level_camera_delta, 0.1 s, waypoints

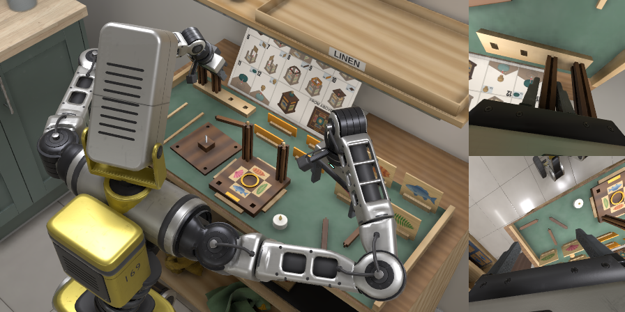R 214 975 806, 0 100 0, -57 0 82, 110. L -52 1146 1432, 32 87 38, -76 0 65, 30. Base. Camera 1235, 0 73 69, 100 0 0

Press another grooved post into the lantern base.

R500499500 L499499500499500499500 B500500500
